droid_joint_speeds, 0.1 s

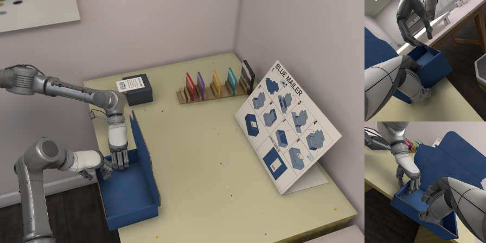R joints 33 18 -68 119 -4 -97 76, 500 37 105, 9 6 -99, 99 7 10, 28, tips 15 28 134, 25 72 135, 6 73 135, -11 74 131. L joints 35 38 -41 88 95 -66 -66, 584 127 21, -3 -23 -97, 11 97 -23, 22, tips 15 -32 134, 25 -70 136, 7 -70 135, -11 -71 131. Torso joints 797. Base. Camera 534 -736 1074, 23 67 -71, 95 -32 1

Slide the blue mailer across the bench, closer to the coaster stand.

[-0.07, 0.40, 0.20, 0.20, 0.41, 0.11, -0.27, 0.79, 0.002, 0.060, -0.020, -0.005, -0.039, -0.009, 0.000, -0.017, -0.005, 0.000, 0.000, 0.000, 0.00, 0.00, 0.00, 0.00, 0.00, 0.00, -0.01, 0.77, 0.000, 0.000, 0.000, 0.000, 0.000, 0.000, 0.000, 0.000, 0.000, 0.000, 0.000, 0.000, 0.003, 0.000, 0.000, 0.00]
